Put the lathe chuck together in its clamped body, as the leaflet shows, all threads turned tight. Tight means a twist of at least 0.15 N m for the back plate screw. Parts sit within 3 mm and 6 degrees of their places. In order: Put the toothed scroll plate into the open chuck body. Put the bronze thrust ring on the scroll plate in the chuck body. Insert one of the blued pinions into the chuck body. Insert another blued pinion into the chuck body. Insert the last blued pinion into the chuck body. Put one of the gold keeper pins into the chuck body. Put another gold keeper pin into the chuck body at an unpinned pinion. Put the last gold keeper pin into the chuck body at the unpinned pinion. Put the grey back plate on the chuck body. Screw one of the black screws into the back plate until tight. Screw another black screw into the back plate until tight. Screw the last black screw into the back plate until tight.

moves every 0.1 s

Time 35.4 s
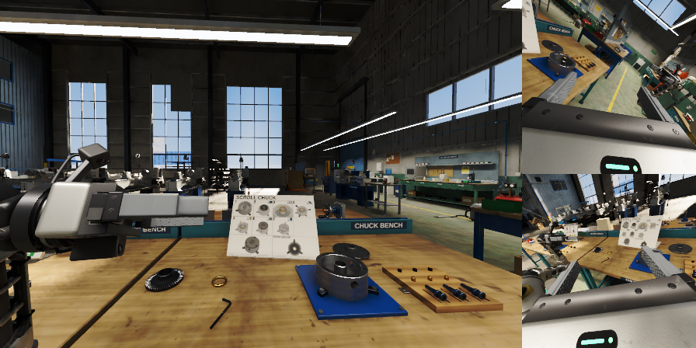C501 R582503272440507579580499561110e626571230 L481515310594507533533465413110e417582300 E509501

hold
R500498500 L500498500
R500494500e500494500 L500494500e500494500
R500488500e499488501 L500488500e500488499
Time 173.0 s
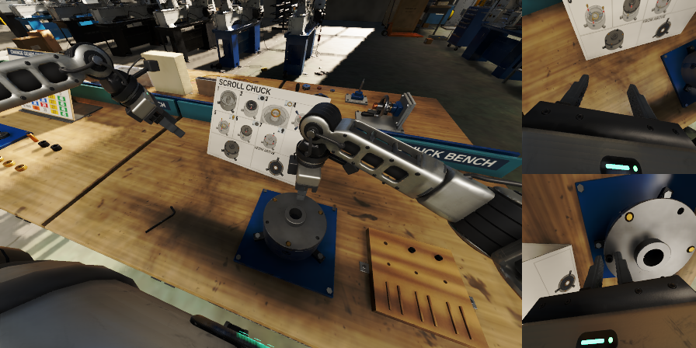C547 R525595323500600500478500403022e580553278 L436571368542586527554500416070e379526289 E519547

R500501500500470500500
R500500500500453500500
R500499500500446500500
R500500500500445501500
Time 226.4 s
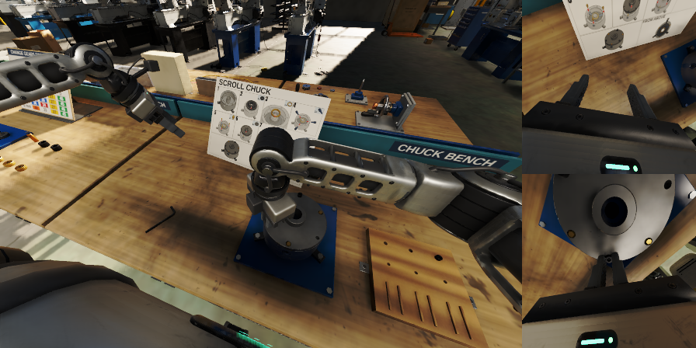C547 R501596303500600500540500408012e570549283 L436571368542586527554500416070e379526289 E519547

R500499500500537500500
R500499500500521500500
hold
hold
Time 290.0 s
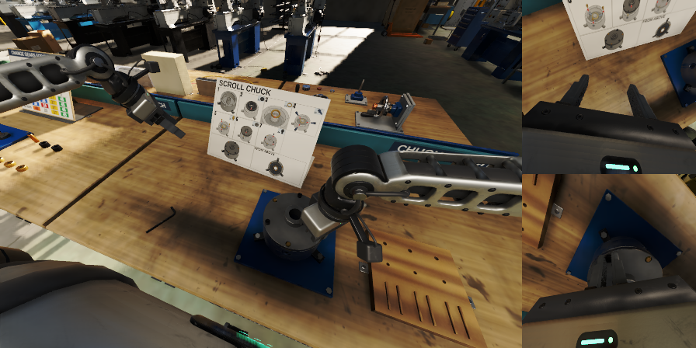C547 R530596293500600500407500464011e599534270 L436571368542586527554500416070e379526289 E519547

R500509499499548500500
R500509499499548500500
R500509499500548500500
R500509499500548500500
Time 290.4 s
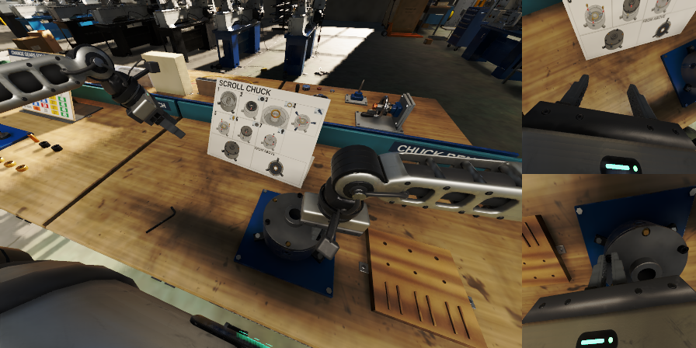C547 R530597293501600501406500534011e598537270 L436571368542586527554500416070e379526289 E519547

R500509499499547501500
R500509499499547501500
R500509499499548500500
R500509499499548500500
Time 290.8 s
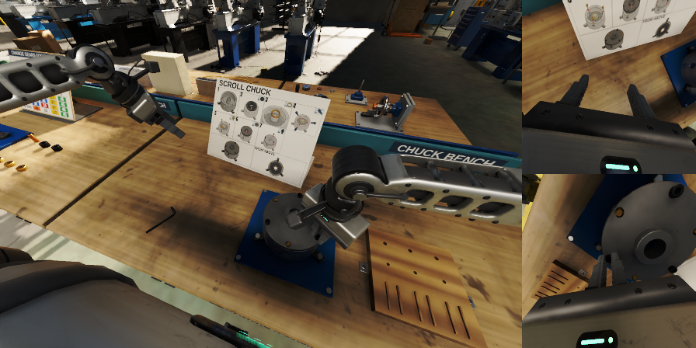C547 R530597293500600500451500587011e599540269 L436571368542586527554500416070e379526289 E519547

R500509499499548500500
R500509499499548500500
R500509499499548500500
R500509499499543500500
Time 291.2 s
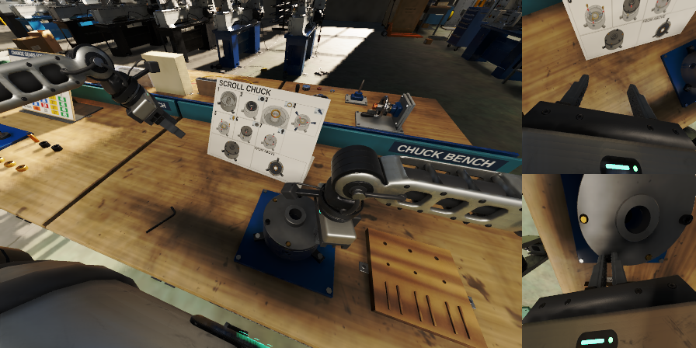C547 R530597293500600500521500598011e598543269 L436571368542586527554500416070e379526289 E519547

R500508499500534500500
R500508499500522500500
hold
R500508499499502500500
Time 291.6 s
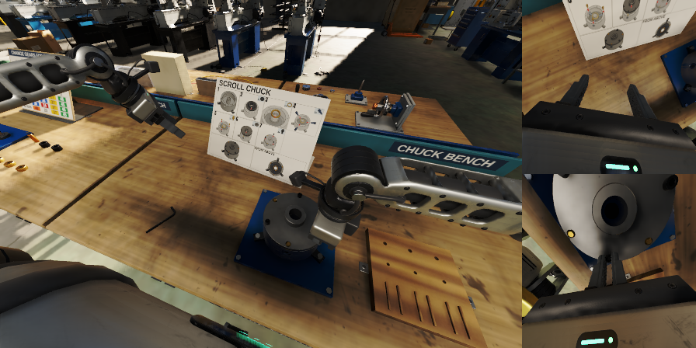C547 R530597293500600501552499585011e598545268 L436571368542586527554500416070e379526289 E519547

hold
hold
R500508499499502500500
R500508499499503500500
R500509499499504500500
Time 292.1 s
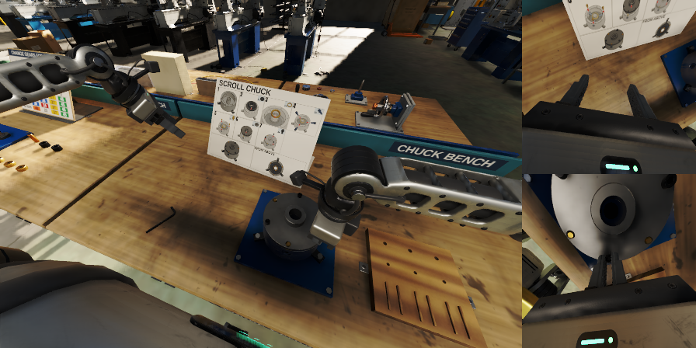C547 R530597293500600501554499584011e598545268 L436571368542586527554500416070e379526289 E519547

R500508499499506500500
R500508499499508500500
R500508499499509500500
R500509499499509500500
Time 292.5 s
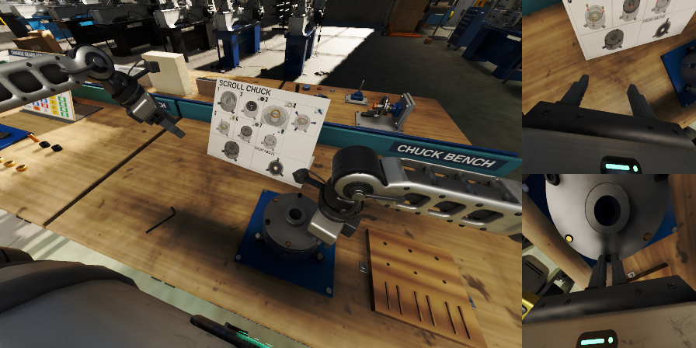C547 R530597293500600501563499578011e598545268 L436571368542586527554500416070e379526289 E519547

R500509499499509500500
R500508499499509500500
R500509499499509500500
R500509499499510500500
